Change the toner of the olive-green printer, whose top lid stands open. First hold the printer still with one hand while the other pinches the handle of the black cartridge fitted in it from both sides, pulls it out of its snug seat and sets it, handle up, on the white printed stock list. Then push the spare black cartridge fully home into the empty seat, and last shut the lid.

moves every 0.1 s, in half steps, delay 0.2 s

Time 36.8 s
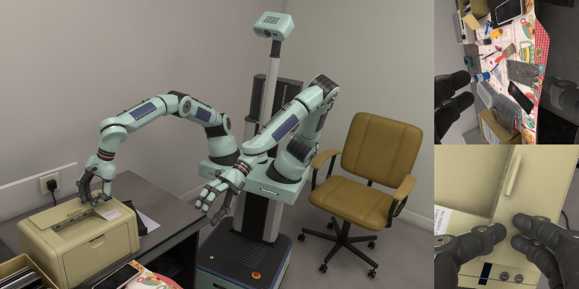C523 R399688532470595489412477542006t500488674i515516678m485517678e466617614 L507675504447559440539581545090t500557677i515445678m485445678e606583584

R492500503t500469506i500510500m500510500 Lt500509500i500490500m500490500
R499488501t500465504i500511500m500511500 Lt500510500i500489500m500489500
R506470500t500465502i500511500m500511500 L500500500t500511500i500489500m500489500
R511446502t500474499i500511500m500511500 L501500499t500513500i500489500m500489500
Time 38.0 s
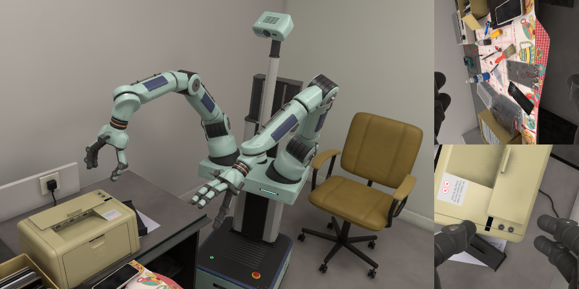C523 R411659546470595490412477542083t500446677i515551678m485552679e477591632 L506675504447559440539580545152t500590677i515410678m485410678e605583584

R519482521t500489500i500512500m500511500
R507492510t500488500i500511500m500511500
R503498503t500488499i500511499m500512499
Rt500490499i500511499m500511499
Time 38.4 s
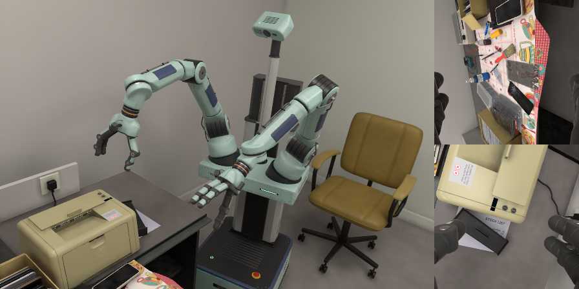C523 R416653552470595490412477542111t500433677i515566679m485566679e480586637 L507675504447559440539580545152t500592677i515409678m485409678e606583584

Rt500490500i500511500m500511500
Rt500492501i500511500m500511500
Rt500491501i500509500m500510500
Rt500491500i500508500m500508500
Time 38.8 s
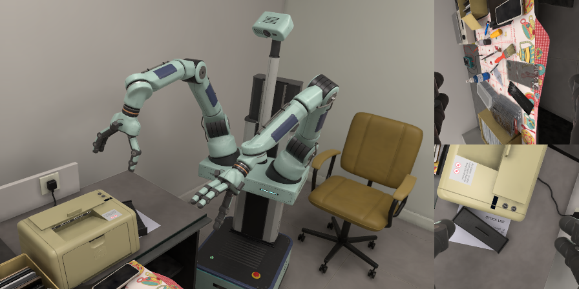C523 R417653552470595490412477542139t500419677i515581678m485581678e480586637 L507675504447559440539580545152t500592677i515409678m485409678e606583584

hold
hold
hold
hold
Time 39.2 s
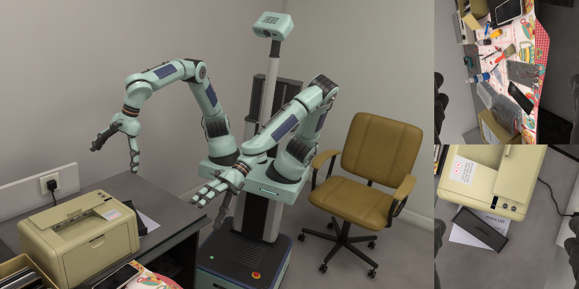C523 R417653552470595490412477542152t500408677i515591678m485591678e480586637 L507675504447559440539580545152t500592677i515409678m485409678e606583584

hold
hold
hold
hold
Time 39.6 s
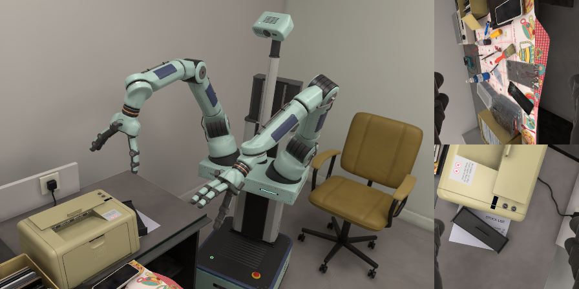C523 R417653552470595490412477542152t500408677i515591678m485591678e480586637 L507675504447559440539580545152t500592677i515409678m485409678e606583584

hold
hold
hold
hold
